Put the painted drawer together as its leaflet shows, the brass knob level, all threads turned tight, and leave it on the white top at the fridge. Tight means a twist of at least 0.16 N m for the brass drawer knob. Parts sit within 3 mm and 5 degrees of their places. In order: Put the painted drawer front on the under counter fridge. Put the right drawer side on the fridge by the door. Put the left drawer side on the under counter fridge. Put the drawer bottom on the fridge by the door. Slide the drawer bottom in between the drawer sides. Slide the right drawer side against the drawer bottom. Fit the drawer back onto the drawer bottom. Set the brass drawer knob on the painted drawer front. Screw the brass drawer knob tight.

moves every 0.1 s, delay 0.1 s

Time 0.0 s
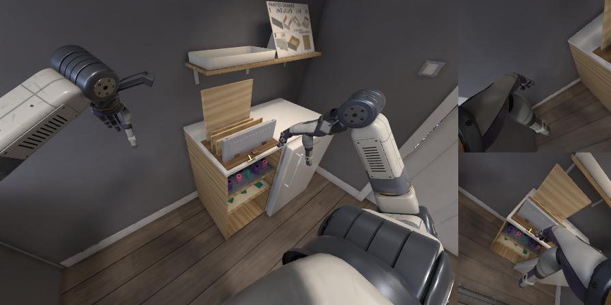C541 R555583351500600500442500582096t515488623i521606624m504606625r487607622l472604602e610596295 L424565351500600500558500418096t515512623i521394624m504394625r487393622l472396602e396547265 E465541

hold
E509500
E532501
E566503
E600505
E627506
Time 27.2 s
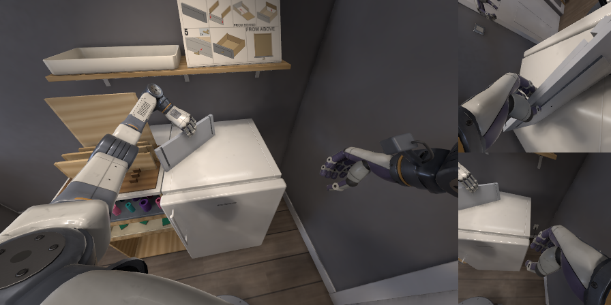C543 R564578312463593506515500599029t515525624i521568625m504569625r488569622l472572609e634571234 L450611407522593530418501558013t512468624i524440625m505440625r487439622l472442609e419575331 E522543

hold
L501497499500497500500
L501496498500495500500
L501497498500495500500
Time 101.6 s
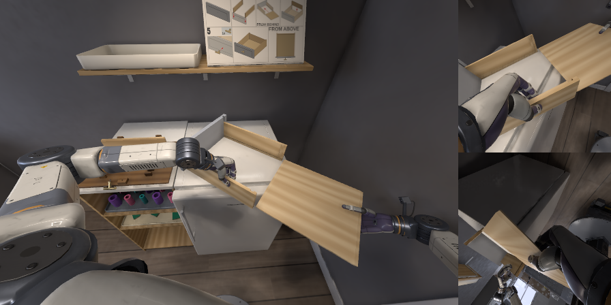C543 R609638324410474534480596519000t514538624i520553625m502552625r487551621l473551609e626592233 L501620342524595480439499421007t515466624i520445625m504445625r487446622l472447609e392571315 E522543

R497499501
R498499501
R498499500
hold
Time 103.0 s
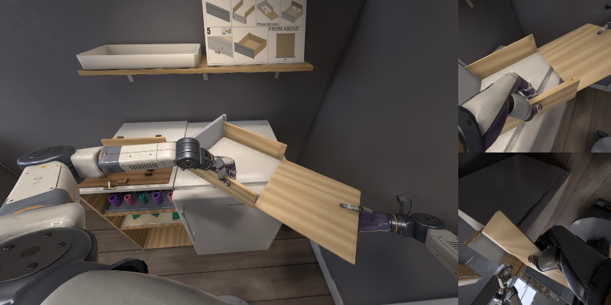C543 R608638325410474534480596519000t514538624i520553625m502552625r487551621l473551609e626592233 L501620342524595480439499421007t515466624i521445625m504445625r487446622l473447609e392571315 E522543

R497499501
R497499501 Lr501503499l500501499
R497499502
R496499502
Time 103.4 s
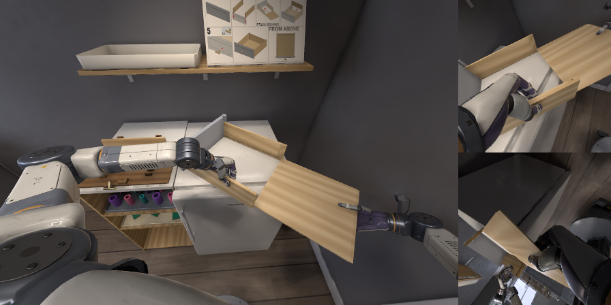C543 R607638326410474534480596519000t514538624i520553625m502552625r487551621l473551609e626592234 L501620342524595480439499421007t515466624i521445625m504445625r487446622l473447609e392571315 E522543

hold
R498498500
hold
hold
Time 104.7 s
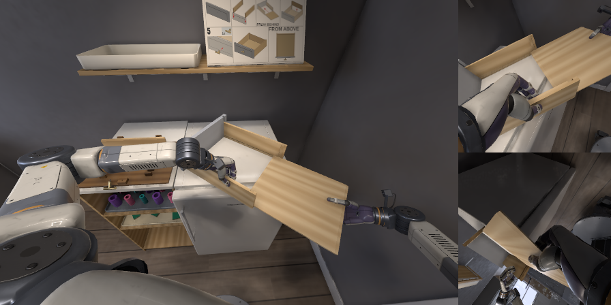C543 R597638333410474534479596519001t513538624i519554625m505554626r487551621l473551609e624594237 L501620342524595480439499421007t516466624i522445625m504445625r487446622l472447609e392571315 E522543

R479499513
R479499514t503536481m499490495r501499500 Li498510496l501501500
R479499514
R479499514
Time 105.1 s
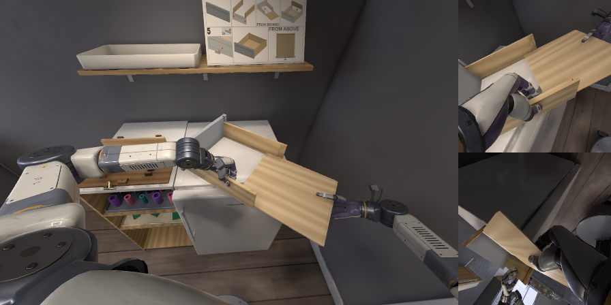C543 R589638338410474534479596519001t513538624i519554625m504553626r487552622l473551609e621596240 L501620342524595480439499421007t516466624i521445625m504445625r487446622l472447609e392571315 E522543

R480499512m501489494r500497499
R482498511
R486499508
R491499506
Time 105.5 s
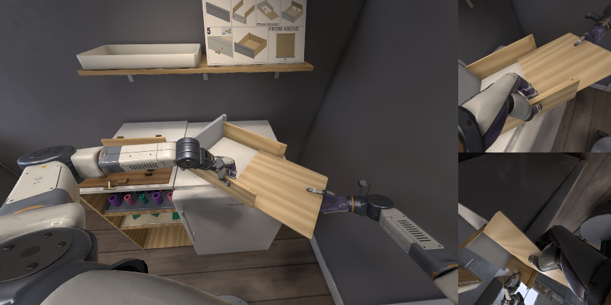C543 R581637343410474534479596519001t513538624i519554625m505554626r487551622l473551609e619597244 L501620341524595480439499421007t516466624i521444625m504445625r487446622l472447609e392571315 E522543

Rt504536481m499490495
R498499501
hold
Rm501488494
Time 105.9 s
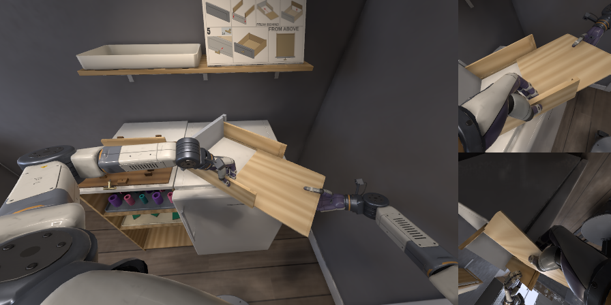C543 R580638344410474534479596519001t513538624i519554625m503553625r487551622l473551609e618597244 L501620342524595480439499421007t516466624i521444625m504445625r487446622l472447609e392571315 E522543

hold
R499499499500500500500t502519492i501490496m501494497r500499500 Lt501488496i500506498m500503498r500502499
Rt500501500i500499500m501500500r500499500 Lt499500500i500501500m500501500r500501500l500501500
Rt500498500i500502500m500502500r500502500l500502500 Lt500502500i500498500m500498500r500498500l500498500
Rt499496500i499504500m500504500r500504500l500505500 Lt500504500i500496500m500496500r500495500l500496500
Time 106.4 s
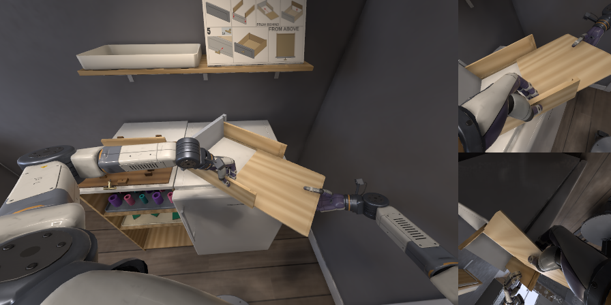C543 R580637344410474534480596519004t513536625i519555625m503554626r486552622l473551609e619597244 L501620342524595480439499421010t515469624i521444625m504444625r487445623l472447609e392571315 E522543

Rt500491499i499511500m500509500r499516501l499515500 Lt500508500i500489500m500491500r499484499l500484500
Rt501488500i500515500m500517500r500517500l499514501 Lm500489500r501487499l500486500
R500501501t502492500i502513500m500517499r501512499 Lt500503500m500492500r501492499l500491500
Ri501510500m501516500l500507500 Lt500499500r501499500l501496500
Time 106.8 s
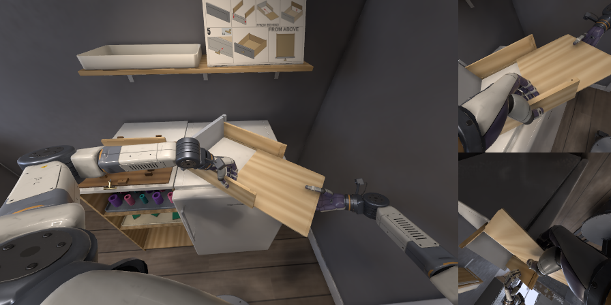C543 R580636344410473534479596520024t514525624i519564624m503564624r486568622l472566609e619597245 L501619342524595480439499421027t515475624i521433625m504433625r487432621l472432609e393571316 E522543

Rt501500500i502509501m502512501
Ri502509502m502512502
R505505499i502509502 L500497502
R513505494i502510502m502511503 L500490502
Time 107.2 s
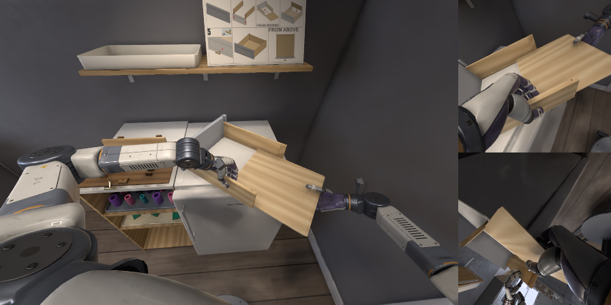C543 R581636344410473534479596519028t515525624i521567624m504570623r487569621l472570609e619597245 L501619342524595480439499421026t515474624i521433625m504432625r487432622l473431609e393571316 E522543

R520505489i501509502m502508503 L500483502
R522502486i500501501m500499502 L501480501
R522500484i499495500m499493500 L500480499
R522500485i499494499m499492499 L500482499
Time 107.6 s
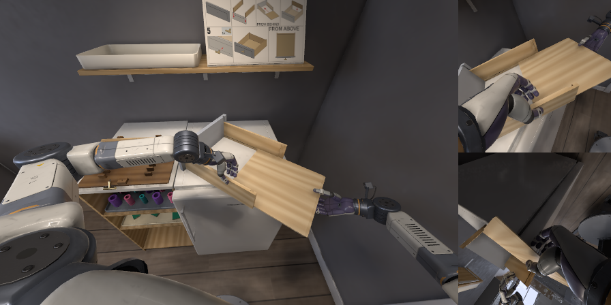C543 R589637338410474534479596519034t515525624i522573626m505575626r487569621l472570609e621597240 L501612342524595480439499421026t515474624i521433625m504432625r487432622l473430609e392568316 E522543

R520500486i499495499m499494499 L500486500
R518501488 L500490501
R515500490 L500494500
R510500493e503495498
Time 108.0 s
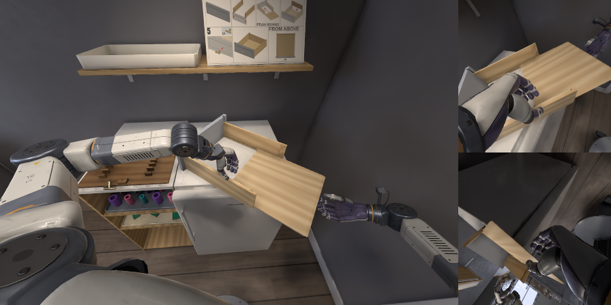C543 R596637333410474534480596519028t515525624i521568625m504569625r487569621l472570609e623596236 L501607342524595480439499421026t515474624i521433625m504432625r487432622l473430609e392567316 E522543

R506500496
hold
hold
hold
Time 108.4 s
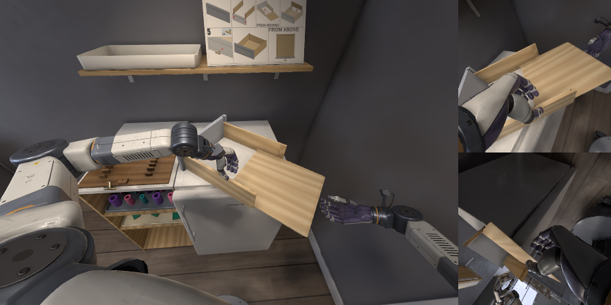C543 R598638332410474534479596519028t515525624i521568625m504569625r487569621l472570609e624595237 L501607342524595480439499421026t515474624i521433625m504432625r487432622l473430609e392567316 E522543

hold
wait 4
R501499500504496494500t500510500i500489500m500489500r500489500l500489500 L489494518502499499500
R502498499507492488500 L477488536505498498500
R502496500508491485500t500503500i500497500m500499500r500494500l501495500 L469485547506497497500
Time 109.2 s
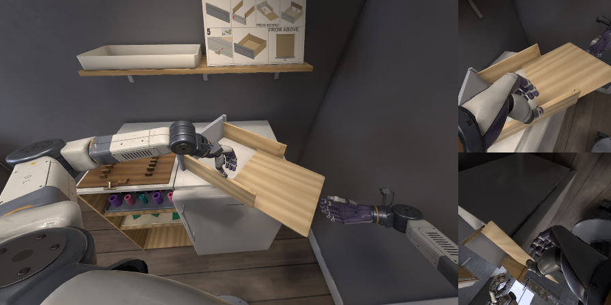C543 R598638332406479528486596523014t515532624i521560626m504561625r487561622l472562609e624594237 L497605348526595484440502420026t515474624i521433625m504432625r487432622l473430609e389565314 E522543

R501496500508491485500t501510497i500495498m500498499r500497500l501498500 L469485546505498497500
R501496499509491485500t500503500i500498500m500498500 L470486546505498498500
R502496499509491485500t501509497i500494498m500495499 L472487546506498498500
R502496499508491484500t502519492i499489496m500494497 L473490547505498498500
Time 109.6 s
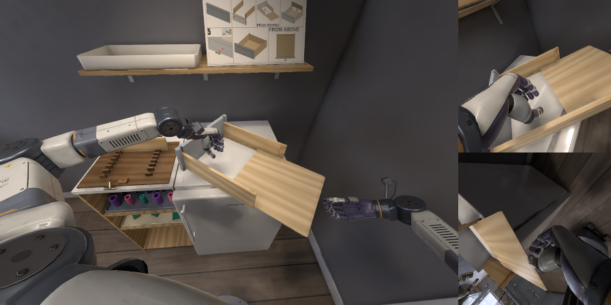C543 R599637331401497515503594534004t516538623i521557625m504558625r487558622l473560609e626590238 L485600368529595491442510419026t515474624i521433625m504432625r487432622l473430609e385562310 E522543

R501496500508491484500t499498501i500501500m500499500 L474493548505498498500
R501496500509490485500t500502500i500499500m500499500 L475497551505499498500
R500496500509490485500t500494502i500502501m500502502 L477501551505499498500
R501496499508491485500t500495502i500504501m500502501 L479502551504499498500e512505512
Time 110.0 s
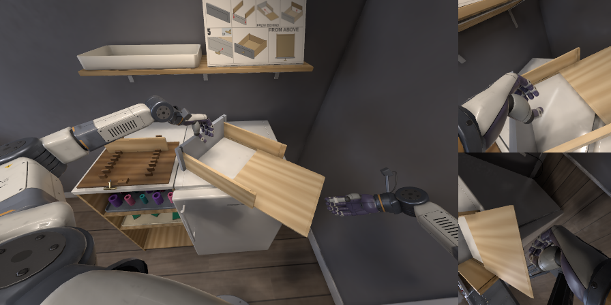C543 R599636330402518502517587547000t515542622i521555624m504557624r487558622l473560609e628586238 L475598388532595498444517419026t515474624i521433625m504432625r487432622l473430609e387563312 E522543

R501495499508491485500t500503499i500499500m500499500 L479503552504499498500e515504515
R501496498508491485500t501513496i500494498m500497499 L480504549504500498500
R500496498509491485500t502514495m500496499 L481507545504500499500
R500496499509491485500t500493503i500503502m500501501 L485512537504500499500
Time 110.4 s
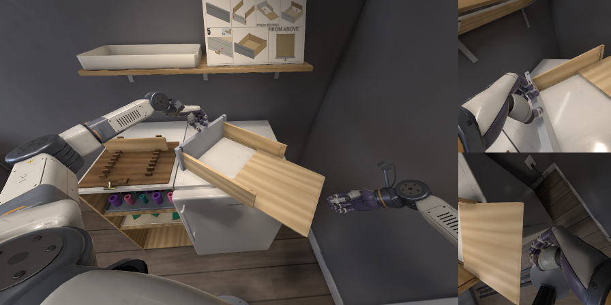C543 R599635329408539493528576559000t515546621i521555624m504555624r487558622l473560609e630582236 L467599408535594502445523420026t515474624i521433625m504432625r487432622l473430609e394566318 E522543

R499496499508491485500i500502501e505489496 L489518528
R499497499508491485500e505489497 L493525516
R499497499509491485500 L496530508501499500500
R498499498509491485500 L499533503
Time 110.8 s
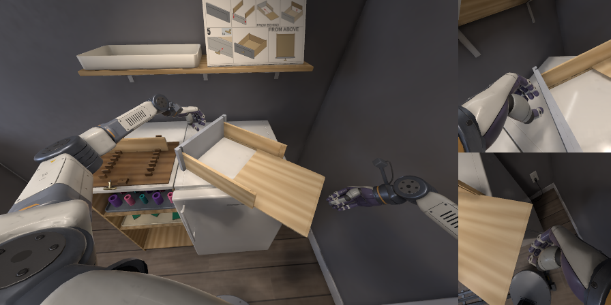C543 R600635328420559488534561572005t515537625i521557625m504557625r487558622l473560609e632578234 L463609417535593505445525420026t515474624i521433625m504432625r487432622l473430609e399570321 E522543

R497499499509491485500 L501534500
R497499499508491485500 L501531499
R497500499508491485500 L501527499
R497500499508490485500 L502522499
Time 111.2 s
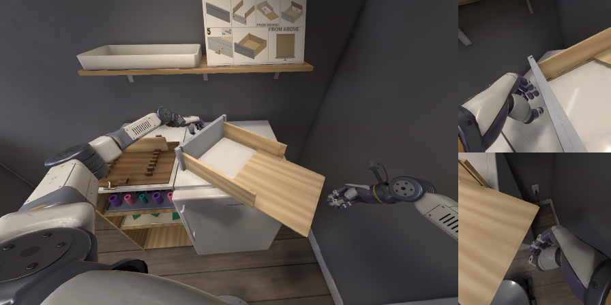C543 R599635328436576487535544582005t515537625i521557625m504557625r487558622l473560609e633576232 L464621417535593505445525420026t515474624i521433625m504432625r487432622l473430609e401576321 E522543

R497500499508491485500 L503517498
R497500499509491485500 L503513498
R497501498509491485500 L502509498
R497501498508491485500 L502505499
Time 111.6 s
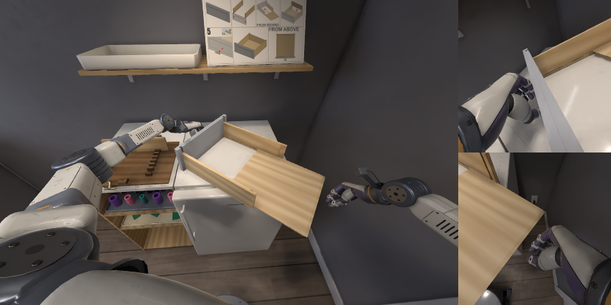C543 R599636328456589490531526591005t515537625i521557625m504557625r487558622l473560609e634575231 L465627416535593505445525420026t515474624i521433625m504432625r487432622l473430609e402578320 E522543

R497501498508491485500 L501503499
R497501498509491485500 L501502499
R497502498509490485500
R496501498508490485500
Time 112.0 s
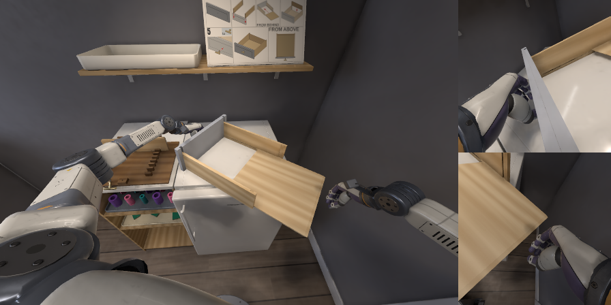C543 R598637327477597497523509597005t515537625i521557625m504557625r487558622l473560609e635575228 L465628416535593505445525420026t515474624i521433625m504432625r487432622l473430609e402579320 E522543

R496501498508491485500 L500500500
R497501498508492487500e501499496
R498502498506493489500
R498501499505495492500
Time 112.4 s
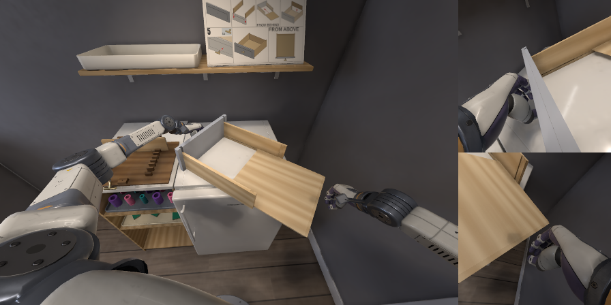C543 R598637327495600505511495599005t515537625i521557625m504557625r487558622l473560609e635575227 L465628416535593505445525420026t515474624i521433625m504432625r487432622l473430609e402579320 E522543

R499501499503497495500
hold
R500500500500500499500
hold
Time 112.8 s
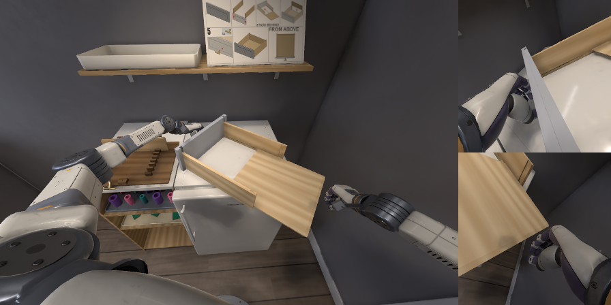C543 R598637327500600508509492599005t515537625i521557625m504557625r487558622l473560609e635575227 L465628416535593505445525420026t515474624i521433625m504432625r487432622l473430609e402579320 E522543

hold
hold
R495500504
R490500508499499500500
R487500510
